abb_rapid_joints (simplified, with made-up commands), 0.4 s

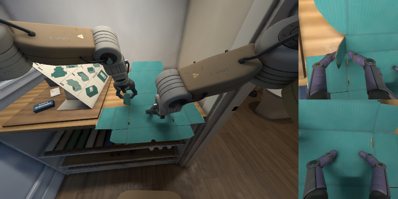R joints 120 -5 -114 100 -66 -15 -81, 482 -40 18, 58 5 -81, 9 -100 0, 56, tips 0 -38 146, 0 35 147. L joints 122 6 -114 78 -66 10 -102, 545 115 71, 39 -3 -92, 7 -100 6, 20, tips 0 6 146, 0 -31 147. Torso joints 356. Base. Head 1 40. Camera 123 1 414, 76 1 -65, 2 -100 0
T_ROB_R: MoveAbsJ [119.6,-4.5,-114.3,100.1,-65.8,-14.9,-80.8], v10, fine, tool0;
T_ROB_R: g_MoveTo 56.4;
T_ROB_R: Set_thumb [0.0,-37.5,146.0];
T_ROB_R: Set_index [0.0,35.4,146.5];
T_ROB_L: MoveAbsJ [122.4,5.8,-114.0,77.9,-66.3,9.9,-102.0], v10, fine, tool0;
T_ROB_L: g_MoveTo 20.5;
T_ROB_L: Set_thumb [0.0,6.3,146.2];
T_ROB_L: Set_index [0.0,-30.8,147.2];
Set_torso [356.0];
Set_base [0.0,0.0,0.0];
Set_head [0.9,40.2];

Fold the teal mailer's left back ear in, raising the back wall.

T_ROB_R: MoveAbsJ [118.9,-4.3,-114.7,99.9,-65.2,-15.1,-81.3], v10, fine, tool0;
T_ROB_R: g_MoveTo 63.3;
T_ROB_R: Set_thumb [0.0,-40.2,146.7];
T_ROB_R: Set_index [0.0,39.6,147.9];
T_ROB_L: MoveAbsJ [122.4,5.9,-113.8,78.4,-66.2,9.5,-101.8], v10, fine, tool0;
T_ROB_L: g_MoveTo 0.0;
T_ROB_L: Set_thumb [0.0,-12.6,135.1];
T_ROB_L: Set_index [0.0,4.4,134.6];
Set_base [-0.1,-0.2,0.0];
Set_head [0.8,40.3];
